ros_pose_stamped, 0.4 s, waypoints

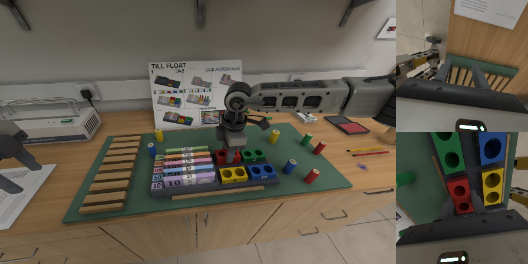R 430 -153 65, 0 0 -100, -100 1 0, 39. L 358 360 146, 0 0 -100, 100 -1 0, 48. Base. Camera 124 -11 436, 76 -10 -65, -13 -99 0
right_pose: {position: {x: 0.4301, y: -0.1525, z: 0.0653}, orientation: {x: 0.702, y: -0.712, z: -0.001, w: 0.002}}
right_gripper: {position: 0.0393}
left_pose: {position: {x: 0.3582, y: 0.3598, z: 0.1459}, orientation: {x: 0.710, y: 0.704, z: 0.000, w: 0.001}}
left_gripper: {position: 0.0483}
base: {forward: 0.0000, left: 0.0000, turn_left: 0.000}

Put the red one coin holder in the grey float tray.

right_pose: {position: {x: 0.4301, y: -0.1529, z: 0.0532}, orientation: {x: 0.702, y: -0.712, z: 0.000, w: 0.001}}
right_gripper: {position: 0.0543}
base: {forward: -0.0001, left: 0.0000, turn_left: 0.000}
